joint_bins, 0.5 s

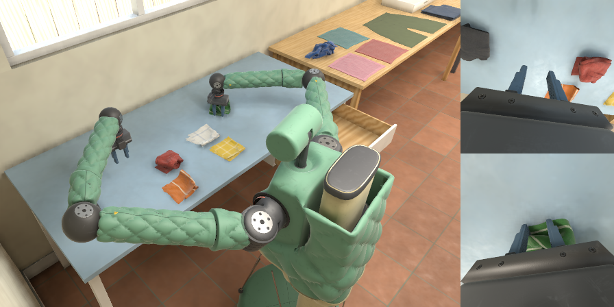R joints 98 60 -99 99 -86 87 -74, 792 -408 813, -1 -1 -100, 92 39 -1, 37. L joints 117 50 -107 104 107 -90 -137, 760 269 972, 1 0 -100, -13 -99 0, 41. Torso joints 460. Base. Camera -353 895 2031, 48 -58 -66, -78 -63 -1

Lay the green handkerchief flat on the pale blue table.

128 128 128 127 129 128 127 71 128 128 128 128 128 128 128 95 128 128 128 128
